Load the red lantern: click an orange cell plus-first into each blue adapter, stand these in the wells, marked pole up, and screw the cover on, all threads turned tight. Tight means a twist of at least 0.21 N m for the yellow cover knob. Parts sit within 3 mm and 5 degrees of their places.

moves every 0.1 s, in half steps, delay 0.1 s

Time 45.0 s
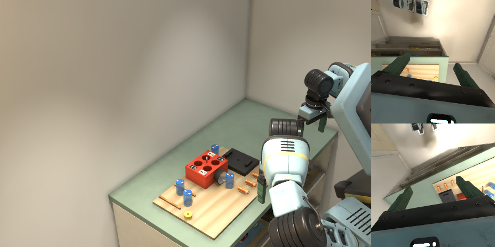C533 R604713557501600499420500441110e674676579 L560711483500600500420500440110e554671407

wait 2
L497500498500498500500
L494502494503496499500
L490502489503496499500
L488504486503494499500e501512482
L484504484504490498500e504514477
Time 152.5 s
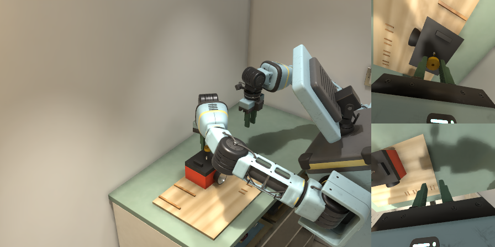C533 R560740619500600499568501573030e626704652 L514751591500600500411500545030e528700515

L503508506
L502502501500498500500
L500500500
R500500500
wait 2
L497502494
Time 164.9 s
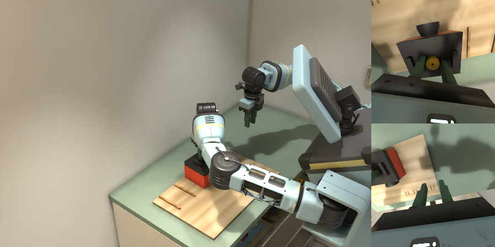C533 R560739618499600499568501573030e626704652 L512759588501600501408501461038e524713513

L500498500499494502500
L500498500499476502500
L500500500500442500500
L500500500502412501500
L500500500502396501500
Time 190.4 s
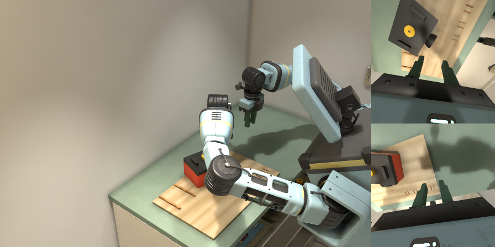C533 R560739618500600499568501573030e626704652 L521739567500600500579500439045e521701492

hold
hold
hold
hold
hold
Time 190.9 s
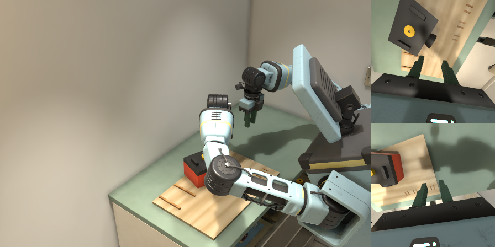C533 R560739618499600499568501573030e626704652 L521739567500600500579500439045e521701492

done
